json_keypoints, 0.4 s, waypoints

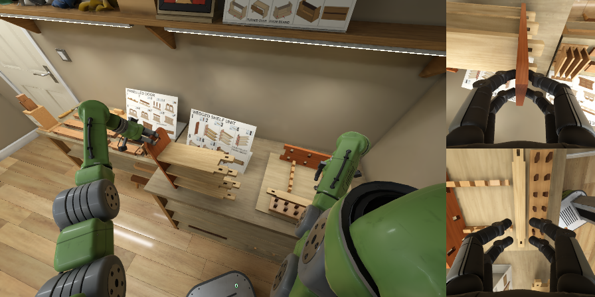R 333 -554 997, -1 0 -100, -77 64 1, 28, tips 18 -22 146, 18 22 147, -18 22 146, -18 -22 147. L 722 114 1112, 26 -47 -85, 62 75 -23, 9, tips 19 13 146, 18 -12 145, -18 -12 146, -18 13 146. Base. Head -18 48. Camera 105 -26 1654, 64 -21 -74, -31 -95 0
{"right": {"points": [334.2, -553.8, 1117.1, 351.9, -569.3, 996.9, 314.7, -538.4, 997.2], "thumb": [17.9, -22.0, 146.2], "index": [18.4, 22.3, 146.8], "middle": [-18.4, 22.4, 146.3], "ring": [-18.4, -22.0, 146.6]}, "left": {"points": [691.5, 169.9, 1213.8, 731.1, 124.7, 1109.0, 713.2, 102.9, 1115.6], "thumb": [18.5, 13.4, 145.7], "index": [18.4, -11.6, 145.4], "middle": [-18.4, -12.5, 145.6], "ring": [-18.4, 12.7, 145.7]}, "base": [0.0, 0.0, 0.000], "head": [-0.315, 0.836]}

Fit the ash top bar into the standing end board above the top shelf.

{"right": {"points": [333.6, -555.9, 1029.4, 358.2, -577.4, 909.2, 307.0, -534.7, 909.6], "thumb": [17.9, -31.1, 146.2], "index": [18.4, 31.7, 146.8], "middle": [-18.4, 31.8, 146.3], "ring": [-18.4, -31.2, 146.5]}, "left": {"points": [691.3, 168.8, 1195.0, 726.8, 121.4, 1090.2, 714.7, 106.2, 1094.9], "thumb": [19.2, -13.4, 130.9], "index": [18.4, 25.5, 121.4], "middle": [-18.4, 25.5, 120.7], "ring": [-18.4, -25.3, 121.7]}, "base": [0.0, 0.1, 0.000]}
